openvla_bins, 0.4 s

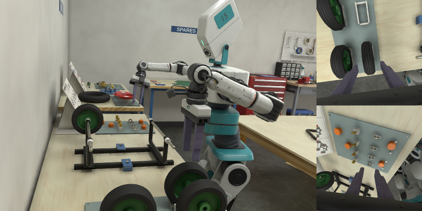R -137 -26 1782, -10 92 -37, 90 25 36, 34. L 107 153 910, -7 97 23, -27 -24 93, 70. Base. Camera 533, 8 -97 -22

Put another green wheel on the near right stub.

128 128 128 128 128 128 67 128 130 127 128 128 128 139 128 128 128
